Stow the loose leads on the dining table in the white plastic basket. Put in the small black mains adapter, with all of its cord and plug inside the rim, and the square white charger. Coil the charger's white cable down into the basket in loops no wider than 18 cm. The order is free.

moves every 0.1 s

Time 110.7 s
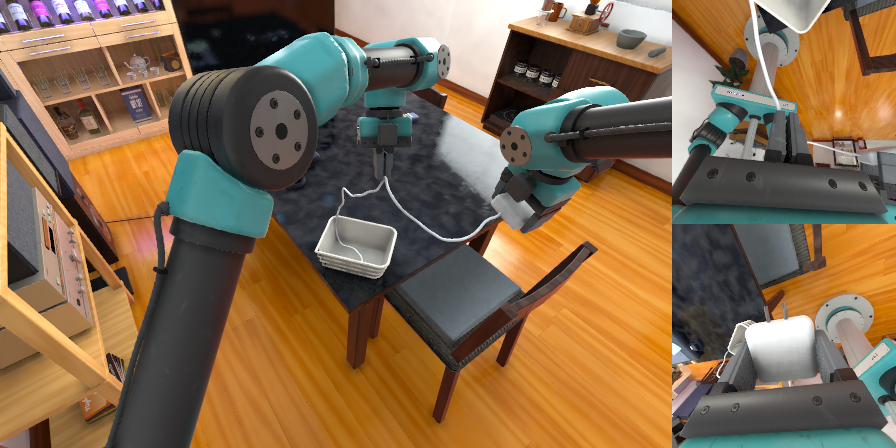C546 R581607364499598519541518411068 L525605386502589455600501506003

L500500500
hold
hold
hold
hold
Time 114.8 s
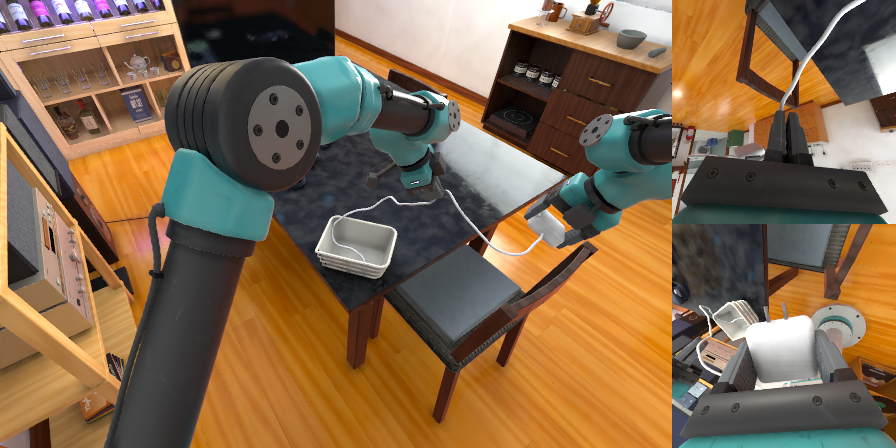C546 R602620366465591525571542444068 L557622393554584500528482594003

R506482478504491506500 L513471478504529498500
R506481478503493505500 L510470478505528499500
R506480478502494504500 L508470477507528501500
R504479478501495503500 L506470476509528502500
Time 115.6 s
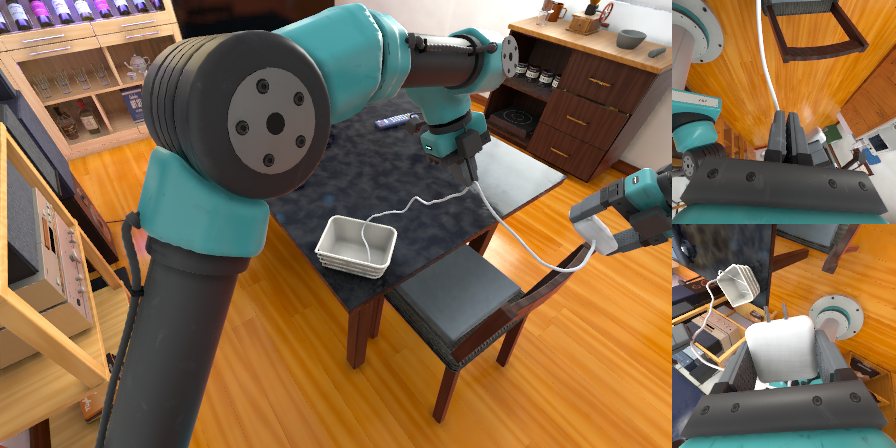C546 R604603348455586524574551456068 L561596373541589481587467537003

R495483488 L491476482507522503500
R494484490499500499500 L488479483506521504500
R492487493498501499500 L486482486505519505500
R490489496498502499500 L484485488504517506500
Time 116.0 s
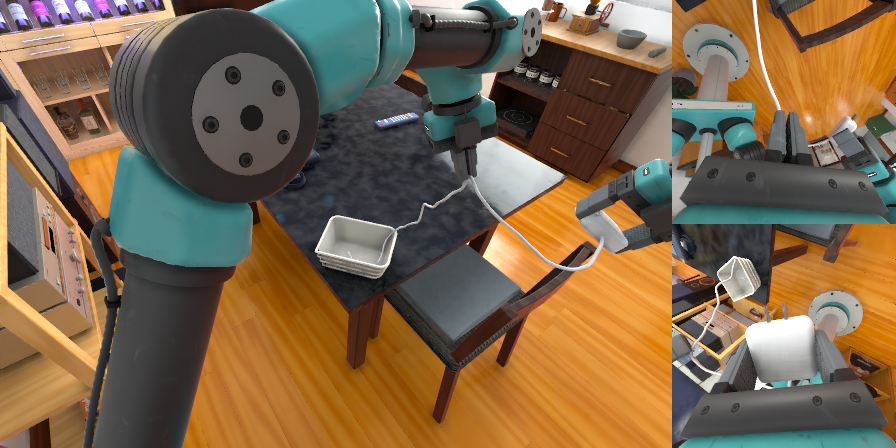C546 R601597344456587523574550454068 L555587366529593478596471505003

R490490498498502499500 L482488490504514506500
R489493501498503499500 L481492491504510506500
R489496503498503498500 L482496492504507505500
R491499505497502497500 L483500494505503503500
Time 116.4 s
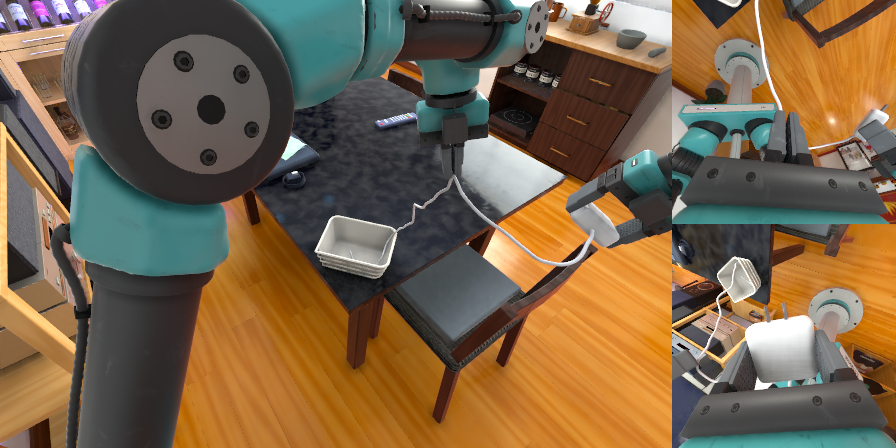C546 R597594344459589522573546450068 L547584362519596481597479490003

R491502507497502497500 L483504496506499502500
R492505510497503497500 L485508498505496500500
R493508513497503496500 L486512501505495499500
R494511518497502496500 L487516505505493497500
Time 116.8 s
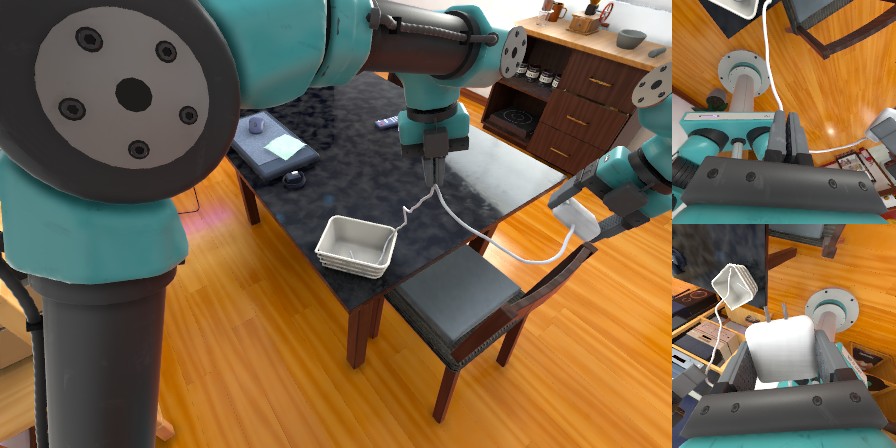C546 R593597349465592519574539445068 L541589362520597490598479494003

R495513522497501495500 L488520507504491496500
R496514526497501495500 L490523511503491495500
R496516529498500495500 L491525515502491494500
R496517532498500495500 L492526517502492493500
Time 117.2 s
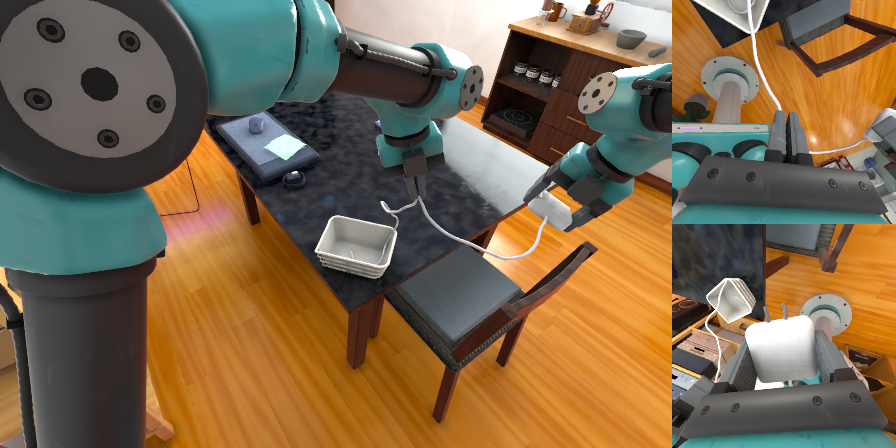C546 R591604361472595515576531443068 L537599368529596497595471507003

R497517533499500495500 L493526519501492493500
R498515532499500495500 L495525519501493494500
R498513530499499496500 L496523518501494495500
R498511525500499497500 L496519515501496496500
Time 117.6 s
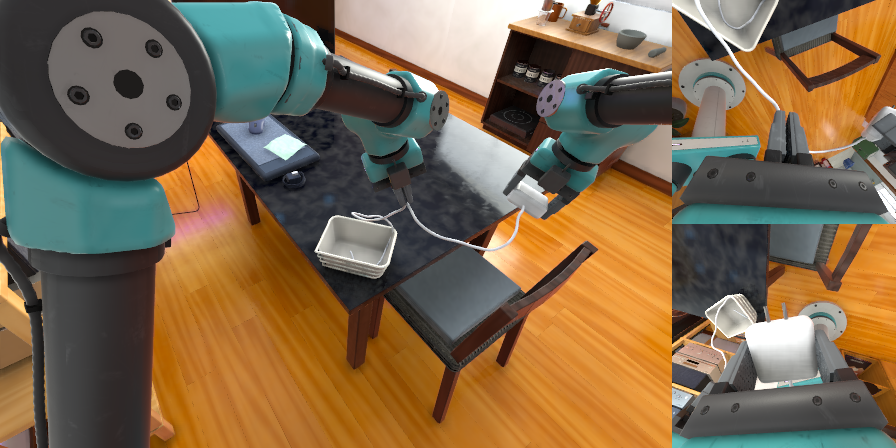C546 R590610375478597513578525443068 L534610376537593502592463515003

R498508518500500498500 L497514511500497497500
R499504509500500499500 L499507506500498498500
R500501503
hold
hold
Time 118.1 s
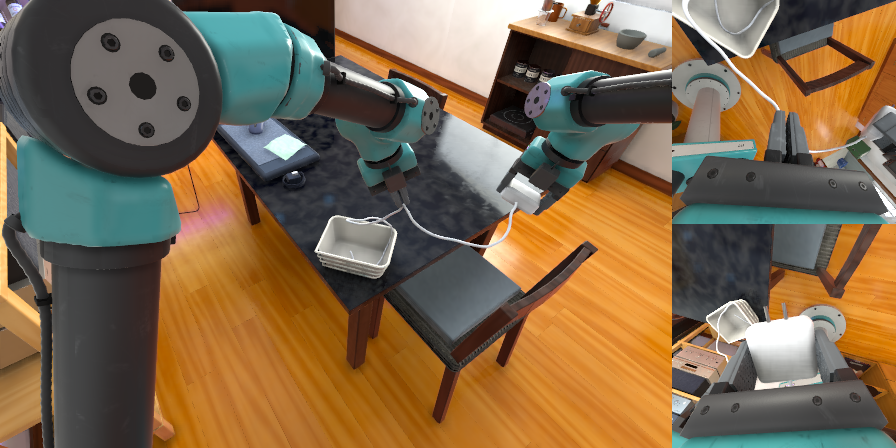C546 R590612378480597513579524443068 L534612378540592503590461517003

R509500506505496501500 L509506495490501498500
R517500514510491503500 L518511491480500496500
R518499524511489504500 L521513496476496494500
R513496531512489504500 L516511505478490493500
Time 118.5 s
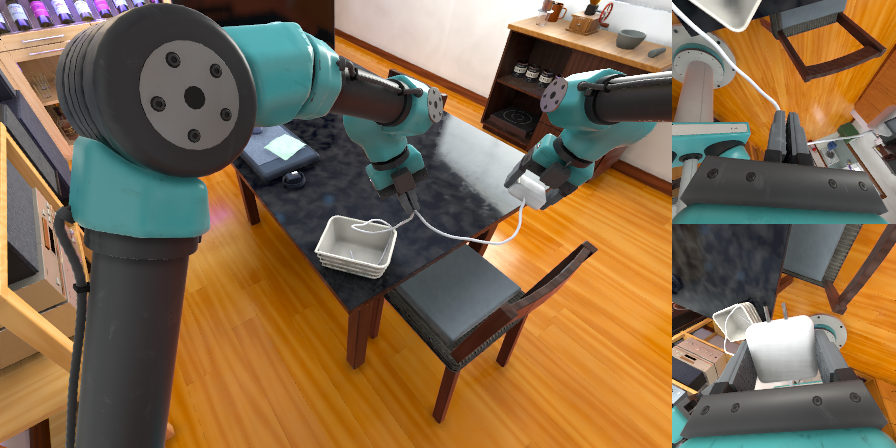C546 R595612384474594521583533455068 L540616376544588483588461528003

R507497536511491504500 L510512514482486494500
R502497539510493503500 L505511521487484495500
R497498543508495503500 L501513527492484495500
R495499544507496503500 L499514530496486496500
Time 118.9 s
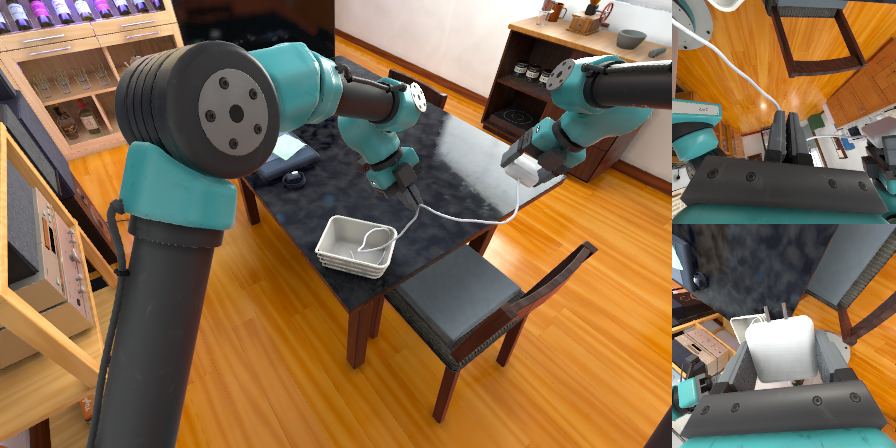C546 R597611401467589531586542470068 L543621384556579477575463555003

R493502544506497503500 L497516532498488498500
R492503544505498503500 L495517534500489499500
R491504542504500502500 L494518535502490501500
R490504541503500502500 L493518535503491502500
